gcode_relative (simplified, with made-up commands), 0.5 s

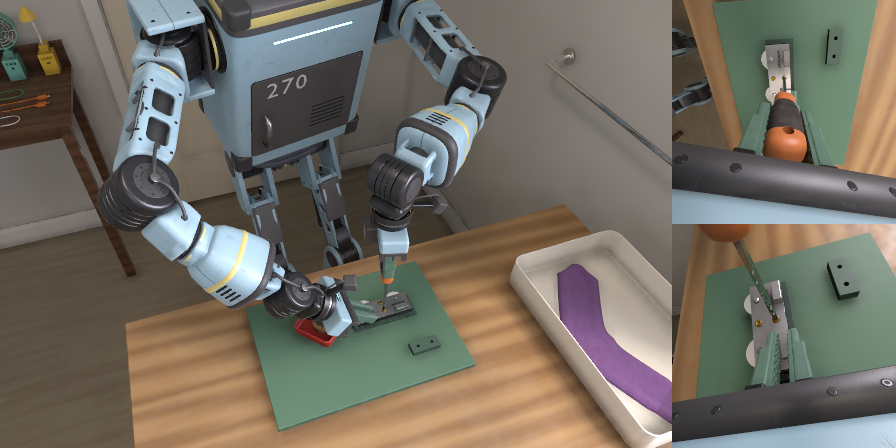R 490 -88 46, 15 75 -65, 98 -19 0, 10. L 491 -54 186, -1 1 -100, 89 -46 -1, 31. Base. Camera 993 -451 942, -61 35 -72, 51 86 -1

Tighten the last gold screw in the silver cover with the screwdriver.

T1 G91 G1 X0.0 Y0.0 Z0.0 A0.0 B0.0 C0.0 S0.0
T2 G91 G1 X-1.5 Y2.9 Z-0.3 A-0.7 B-0.2 C-49.4 S0.2
